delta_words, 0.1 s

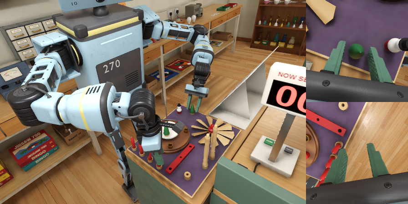R -28 492 389, 14 99 0, -5 1 -100, 35. L 147 621 780, -27 87 -42, -84 0 54, 39. Base. Camera 665, -6 58 81, 99 10 0

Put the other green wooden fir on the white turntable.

R right 0 L right 0 tipaway 0 close 37 B500500500
